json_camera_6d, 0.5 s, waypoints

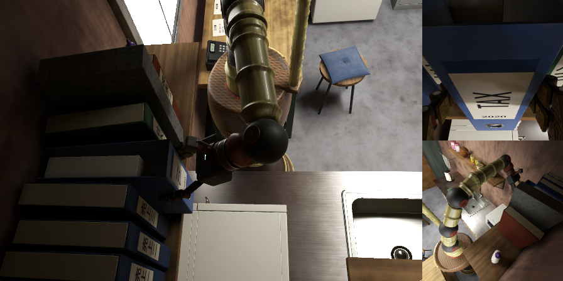R -100 86 803, -71 30 63, 2 -89 45, 83. Camera 1586, -14 -45 -88
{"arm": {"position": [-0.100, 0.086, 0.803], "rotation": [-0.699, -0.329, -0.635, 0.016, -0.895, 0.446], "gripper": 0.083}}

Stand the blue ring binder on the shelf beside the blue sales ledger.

{"arm": {"position": [-0.113, 0.086, 0.804], "rotation": [-0.693, -0.337, -0.637, 0.017, -0.891, 0.453], "gripper": 0.098}}
